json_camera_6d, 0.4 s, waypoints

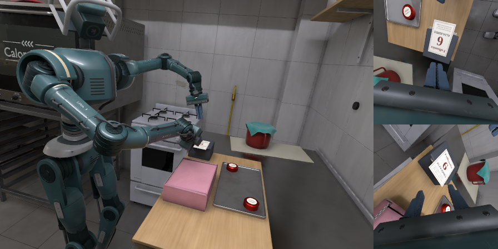R 46 99 1027, 29 42 86, 54 -82 22, 55. L 72 -41 1157, 17 96 22, -94 10 32, 3. Base. Camera 529, 10 -95 -31
{"right": {"position": [0.046, 0.099, 1.027], "rotation": [-0.791, -0.399, 0.464, 0.538, -0.815, 0.215], "gripper": 0.055}, "left": {"position": [0.072, -0.041, 1.157], "rotation": [-0.286, 0.258, -0.923, -0.943, 0.096, 0.319], "gripper": 0.003}, "base": [0.000, 0.000, 0.000]}

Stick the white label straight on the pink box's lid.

{"right": {"position": [0.056, 0.100, 1.066], "rotation": [-0.950, -0.172, 0.259, 0.211, -0.969, 0.130], "gripper": 0.055}, "left": {"position": [0.072, -0.041, 1.157], "rotation": [-0.286, 0.257, -0.923, -0.943, 0.096, 0.319], "gripper": 0.007}, "base": [0.000, 0.000, 0.000]}
